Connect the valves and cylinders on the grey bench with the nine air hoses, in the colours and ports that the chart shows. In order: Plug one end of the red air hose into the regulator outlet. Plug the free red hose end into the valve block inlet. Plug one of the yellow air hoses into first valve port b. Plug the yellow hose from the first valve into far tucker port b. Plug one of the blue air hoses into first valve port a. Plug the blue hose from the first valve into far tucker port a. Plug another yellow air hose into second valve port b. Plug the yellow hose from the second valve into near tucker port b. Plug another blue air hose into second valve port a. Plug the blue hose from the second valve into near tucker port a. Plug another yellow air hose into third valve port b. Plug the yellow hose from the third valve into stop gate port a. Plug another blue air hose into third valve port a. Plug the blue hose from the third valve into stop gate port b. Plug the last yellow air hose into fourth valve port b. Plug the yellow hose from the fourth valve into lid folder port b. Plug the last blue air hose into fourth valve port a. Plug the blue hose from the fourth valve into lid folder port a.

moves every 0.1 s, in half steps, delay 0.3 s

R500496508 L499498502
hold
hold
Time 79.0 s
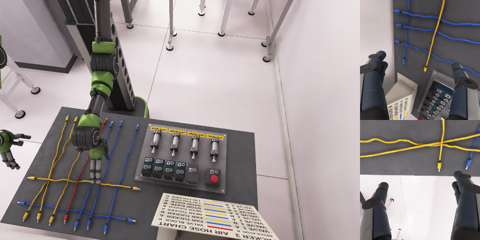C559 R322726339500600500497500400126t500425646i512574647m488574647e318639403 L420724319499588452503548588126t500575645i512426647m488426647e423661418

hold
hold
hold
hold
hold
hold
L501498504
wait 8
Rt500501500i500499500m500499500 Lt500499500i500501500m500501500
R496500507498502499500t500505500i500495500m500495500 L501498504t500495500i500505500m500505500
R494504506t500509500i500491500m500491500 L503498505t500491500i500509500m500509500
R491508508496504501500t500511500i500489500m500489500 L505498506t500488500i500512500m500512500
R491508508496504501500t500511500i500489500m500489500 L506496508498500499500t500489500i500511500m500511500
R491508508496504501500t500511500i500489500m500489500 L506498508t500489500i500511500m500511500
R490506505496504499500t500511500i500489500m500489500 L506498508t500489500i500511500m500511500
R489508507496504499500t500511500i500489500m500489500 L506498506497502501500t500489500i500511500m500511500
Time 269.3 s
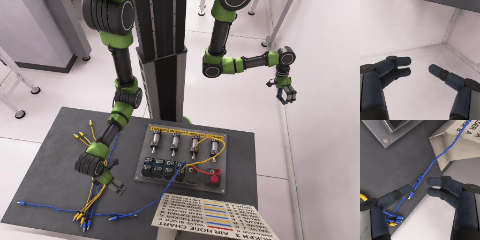C559 R437735301545585473572447455026t500478630i512521630m488521630e447686391 L640706400519547414502588548031t500524629i512476630m488476630e546686444

R423546526519458554500
R436564524517460552500
R454574519512468542500
R475570513508478528500
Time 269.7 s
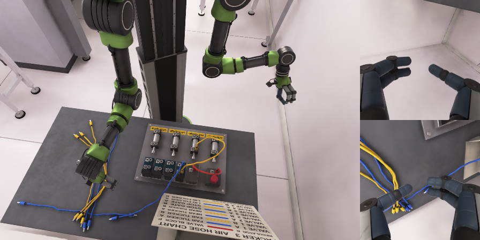C559 R422739306522597490592476470026t500478630i512521630m488521630e447686390 L640706400519547414502588548031t500524629i512476630m488476630e546686444

R489548509503488516500
R497526503
hold
R499502502
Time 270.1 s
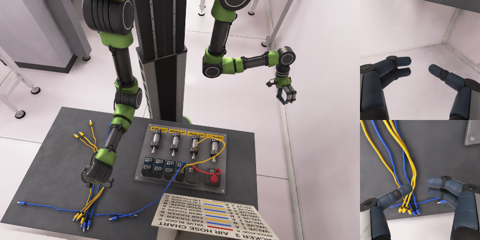C559 R414750309502600500599498485026t500478630i512521630m488521630e447686391 L640707400519547414502588548031t500524629i512476630m488476630e546686444

hold
hold
R497518501t500501500i500499500
R497538503i500500501
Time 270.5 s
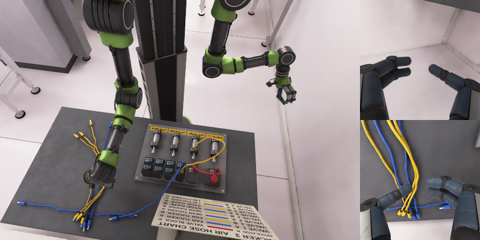C559 R414752309500600500599500487026t500478630i512521630m488521630e448686391 L640706400519547414502588548031t500524629i512476630m488476630e546686444

R495552503t500503499i500498500m500498500
R495554503t500501500i500500501m500500501
R497548503500500500500i500499500m500499500
R499540502
R499534502
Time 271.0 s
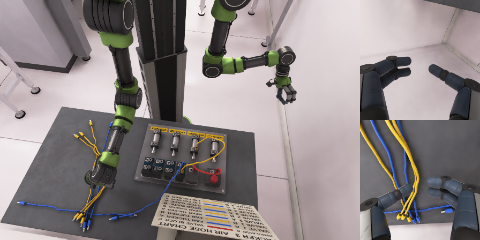C559 R414758310500600500599500487023t500480629i512520631m488520630e447686390 L640707400519547414502588548031t500524629i512476630m488476630e546686444

R499530502
R499522502
hold
hold
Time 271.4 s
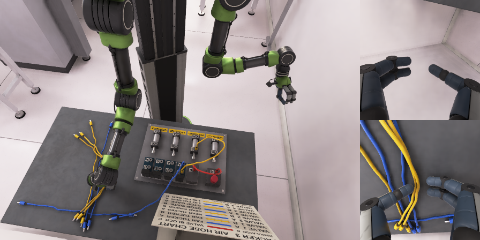C559 R414765310500600500599500487023t500480629i512520631m488520630e447686388 L640706400519547414502588548031t500524629i512476630m488476630e546686444

Rt500504500i500495500m500496500
Rt500505500m500495500
Rt500505500i500495500
Rt500505500i500495500m500495500
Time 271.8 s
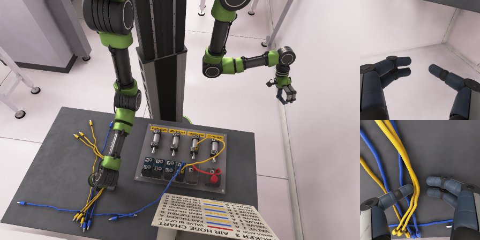C559 R414767310500600500599500487023t500480629i512520631m488520630e447685388 L640706400519547414502588548031t500524629i512476630m488476630e546686444

Rt500505500i500495500m500495500
Rt500505500i500495500m500495500
Rt500505500i500495500m500495500
Rt500505500i500495500m500495500
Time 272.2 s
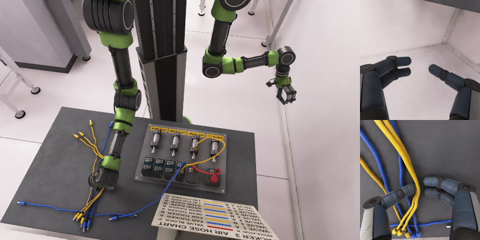C559 R414767310500600500599500487011t500485630i512514631m488514630e447685388 L640706400519547414502588548031t500524629i512476630m488476630e546686444

Rt500505500i500494500m500495500
Rt500504499i500494499m500495500
Rt500501499i500493499m500494500
Rt500503498i500497498m500498499
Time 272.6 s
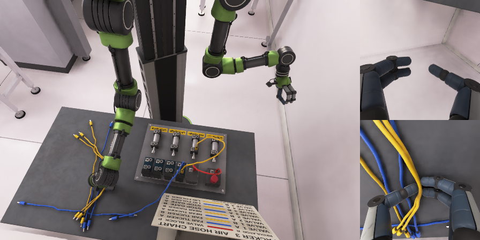C559 R414767310500600500599500487003t500490630i512509632m488509631e447685388 L640706400519547414502588548031t500524629i512476630m488476630e546686444

Rt500506496i500495497m500496497
Rt500510495i500494496m500495496
Rt500510494i500493495m500494496
hold
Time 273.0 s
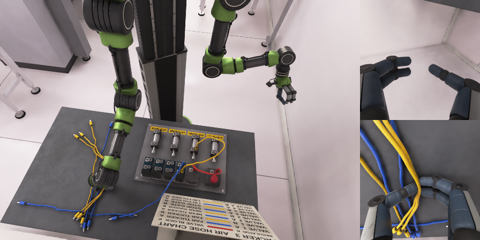C559 R414767310500600500599500487002t500489631i512507632m488508632e447685388 L640707400519547414502588548031t500524629i512476630m488476630e546686444

hold
hold
Ri500493496
hold
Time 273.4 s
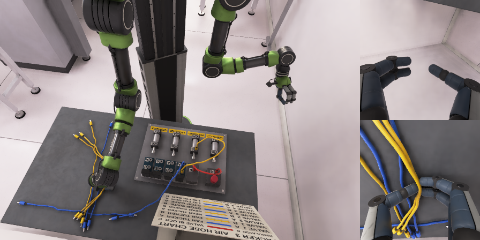C559 R414767310500600500599500487001t500490630i512507632m488508631e447685388 L640706400519547414502588548031t500524629i512476630m488476630e546686444

hold
R499494502
R499486502
R499474502
R499464502
R499454502
R500448500
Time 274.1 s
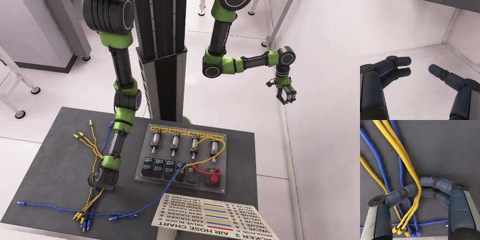C559 R414766310500600500599500487001t500490630i512507632m488508631e447686389 L640706400519547414502588548031t500524629i512476630m488476630e546686444

R500458500
hold
hold
hold
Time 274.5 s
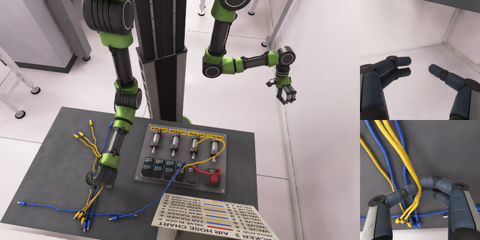C559 R414758310500600500599500487001t500490630i512507632m488508631e447686390 L640706400519547414502588548031t500524629i512476630m488476630e546686444

hold
hold
hold
hold
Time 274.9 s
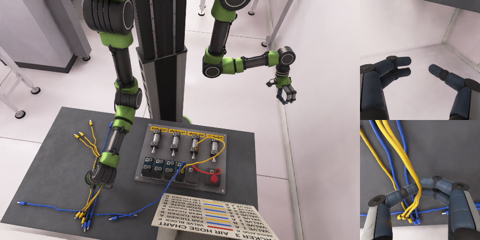C559 R414757310500600500599500487001t500490630i512507632m488508631e447686390 L640707400519547414502588548031t500524629i512476630m488476630e546686444

hold
R491470503500498500500
R481442507
R469414511500496500500
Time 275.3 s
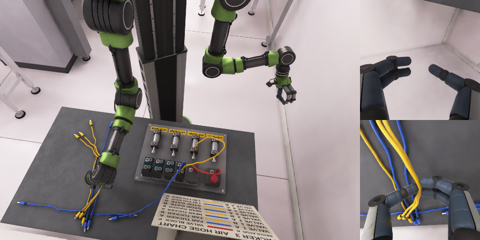C559 R414757310500600500599500487001t500490630i512507632m488508631e447686390 L640706400519547414502588548031t500524629i512476630m488476630e546686444

R460406515500494500500
R446406519500492500500
R435412522500490500500
R423424524500490500500
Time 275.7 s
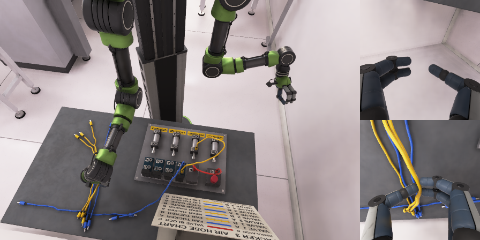C559 R410746311500600500599500489001t500490630i512507632m488508631e447686392 L640706400519547414502588548031t500524629i512476630m488476630e546686444

R414434528500488500500
R405446529500488500500
R401456530500486500500
R395468528499486502500
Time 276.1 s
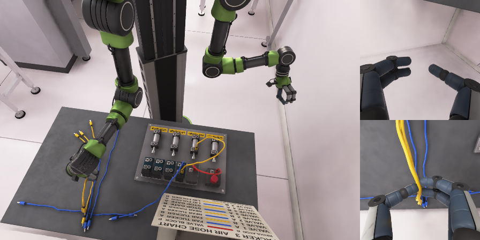C559 R399734314501600500600499494001t500490630i512507632m488508631e447686393 L640707400519547414502588548031t500524629i512476630m488476630e546686444

R394478525499486502500
R390492524499486502500
R389500520499486502500
R390510518499488502500
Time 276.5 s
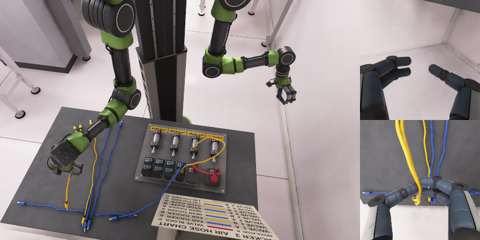C559 R382728318501600500600499502001t500490630i512507632m488508631e444686391 L640706400519547414502588548031t500524629i512476630m488476630e546686444

R390518516499488502500
R393526515499488502500
R393530513499488502500
R396536511499490502500
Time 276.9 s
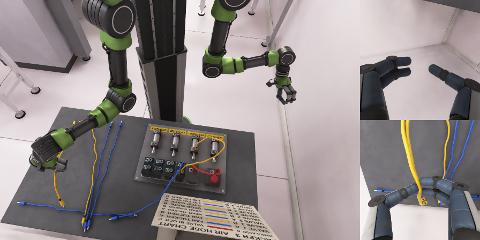C559 R365729321501600500600499509001t500490630i512507632m488508631e438685387 L640706400519547414502588548031t500524629i512476630m488476630e546686444

R398542510499490502500
R401548509499490502500
R405556510499492502500
R414564509499492502500
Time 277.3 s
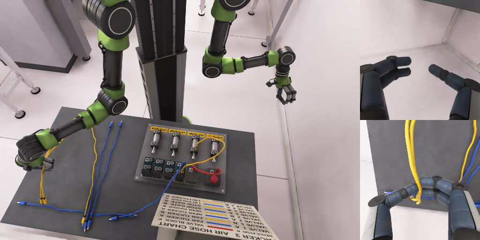C559 R347735322501600500599499516001t500490630i512507632m488508631e429682382 L640706400519547414502588548031t500524629i512476630m488476630e546686444

R422574509499492502500
R434584509499492502500
R445592508499494502500
R460594506499494502500
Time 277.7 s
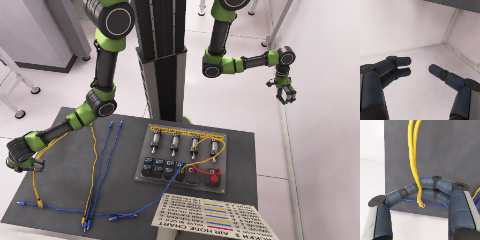C559 R333745323501600501598499520001t500490630i512507632m488508631e418678377 L640706400519547414502588548031t500524629i512476630m488476630e546686444

R471586506i500494496
R484560505498496499500t500504497i500498498m500498498
Rt500497499i500505499m500505499
Rt500491499i500510499m500509499
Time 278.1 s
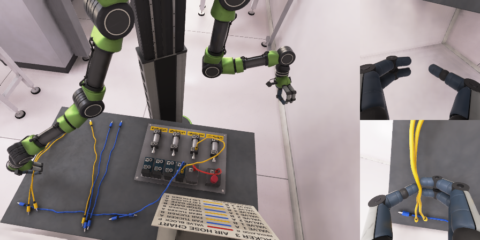C559 R325760324500600501597499524001t500490630i512508632m488508631e408672373 L640706400519547414502588548031t500524629i512476630m488476630e546686444

R501500503t500490500i500510499m500510500
R501498503499500502500m500507500
Rt500497500
Ri500501500m500501500
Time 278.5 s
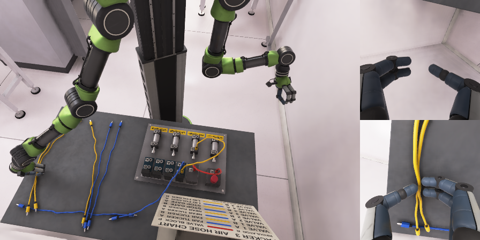C559 R323764324501600500597499525015t500483629i512515630m488515630e405670371 L640706399519547414502588548031t500524629i512476630m488476630e546686444

Rt500496500i500504500m500504500
Rt500488500i500512500m500512500
R501496503t500487501i500514501m500514501
Rt500490501
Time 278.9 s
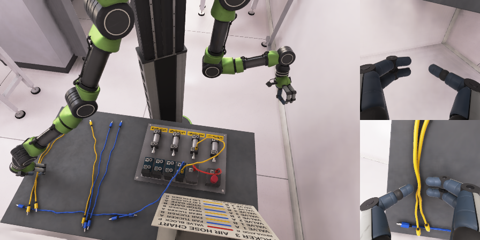C559 R323764324500600500597500525022t500480629i512519630m488519630e405670371 L640706400519547414502588548031t500524629i512476630m488476630e546686444

hold
Rm500502500
Rt500495506i500505506m500505506
R501496503t500490514i500509514m500509514
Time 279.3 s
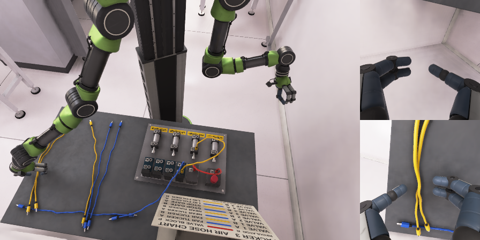C559 R324764324500600500597500525048t500467630i512532631m488532631e405670371 L640706400519547414502588548031t500524629i512476630m488476630e546686444

R501494503t500493509i500504506m500504506
R501492503t500494508i500507509m500507509
R502488501t500487504i500510504m500510504
R500478500
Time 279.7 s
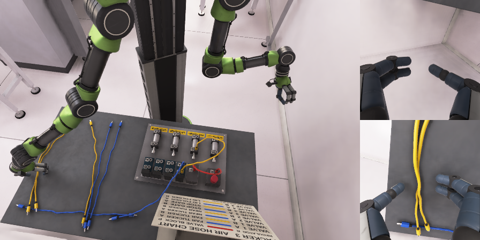C559 R324764324500600500597500525064t500459641i512540642m488540642e406670372 L640706400519547414502588548031t500524629i512476630m488476630e546686444

R500464500i500509502m500509502
R501444503
R501426503
R501412503
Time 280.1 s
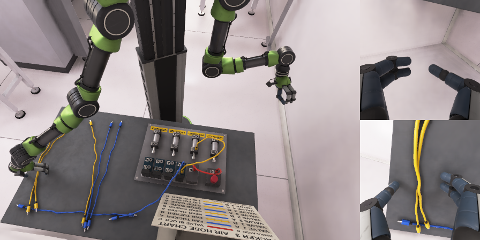C559 R323761324500600500597500525086t500447645i512550646m488550646e407671372 L640706400519547414502588548031t500524629i512476630m488476630e546686444

R501412503
R501434503
hold
R501486503
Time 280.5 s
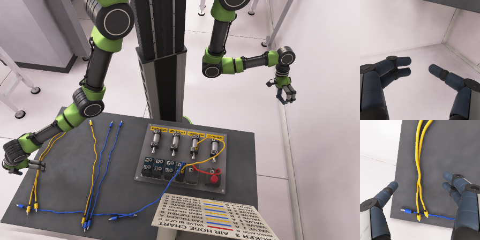C559 R323749324500600500597500525090t500446645i512553646m488553647e411674375 L640706400519547414502588548031t500524629i512476630m488476630e546686444

hold
hold
hold
hold
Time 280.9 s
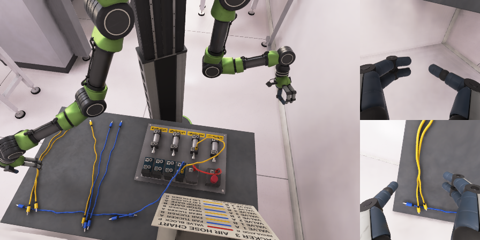C559 R324744324500600500597500525090t500446645i512553646m488553647e412675376 L640706400519547414502588548031t500524629i512476630m488476630e546686444

R508498500501502498500t500505500i500495500m500496500
R515498498499504497500t500510499i500490499m500491499
R520500496499506496500t500513495i500488495m500488495
R525500493499506496500t500513490i500487490m500487491
R537500489500510492500t500513485i500487485m500486485
R557500484500514487500t500503500i500498500m500498500
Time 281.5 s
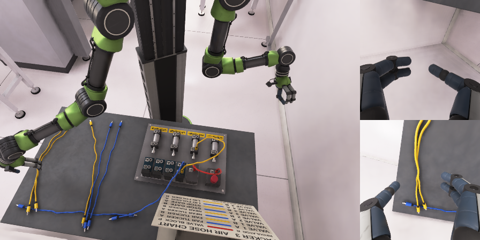C559 R325744324501600500597499523073t500455644i512544645m488545645e413675376 L640706400519547414502588548031t500524629i512476630m488476630e546686444

R589500476499524483500t500501497i500499497m500499497
R619500468499532477500t500500499m500501500
R642500461498538472500t500505496i500496496m500496496
R651500459499540470500t500504495i500497495m500496494
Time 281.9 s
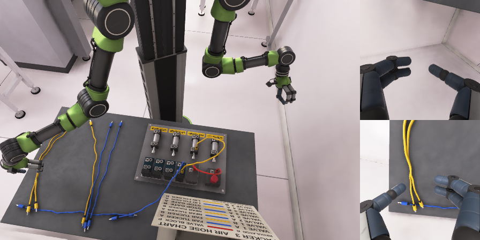C559 R333745321507600499598493516056t500463637i512536638m488536638e416676375 L640706400519547414502588548031t500524629i512476630m488476630e546686444

R655500458499542470500t500501500i500499500m500499500
R657500459501542469500t500501497i500499497m500499497
R657498459501542469500t500500499i500500499m500501500
R657496461499542468500t500504498i500497498m500497498
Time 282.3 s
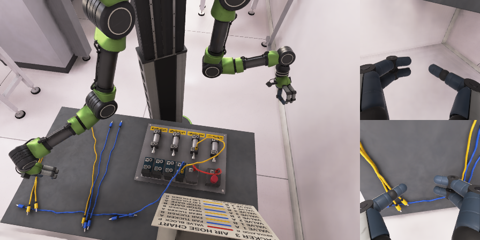C559 R357745315521598495598479495047t500468632i512532633m488532633e424680376 L640706399519547414502587548031t500524629i512476630m488476630e546686444

R657496461499542470500t500499500i500501500m500501500
R658496463499542470500t500502499i500499499m500498499
R658496463501542471500t500498499i500500499m500500499
R660494464501542471500t500499499i500500499
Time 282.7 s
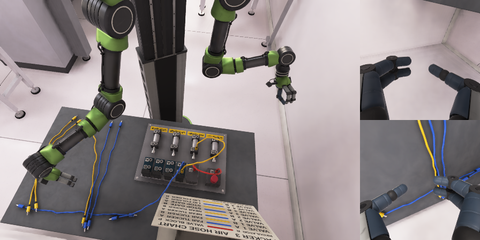C559 R382744308535593489589464472045t500469630i512531632m488531632e431682377 L640706399519547414502587548031t500524629i512476630m488476630e546686444

R660494464501542471500
R660494464501542471500
R659494466503542470500
R659492466505544470500
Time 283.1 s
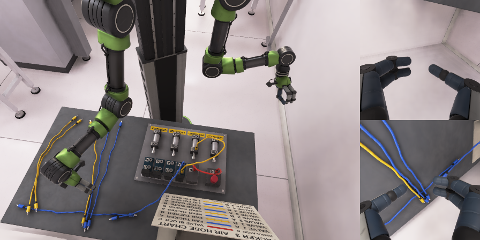C559 R408744301544587480574452453046t500468630i512531631m488531631e438683380 L640706399519547414502588548031t500524629i512476630m488476630e546686444

R659492466507544471500
R659494466511546472500
R657498467521546473500
R647504471529546474500
